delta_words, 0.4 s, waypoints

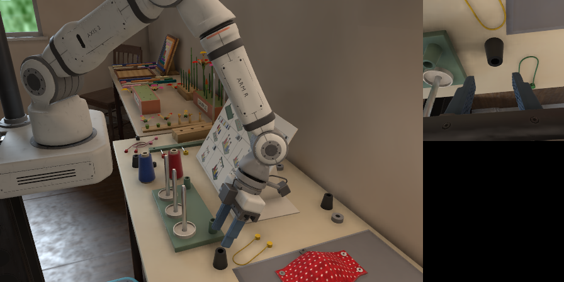R 27 489 584, -42 90 -15, 33 0 -94, 50. Base. Camera 576, 0 41 91, 100 -1 0

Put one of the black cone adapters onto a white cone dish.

R right 2 down 56 near 2 tipaway 0
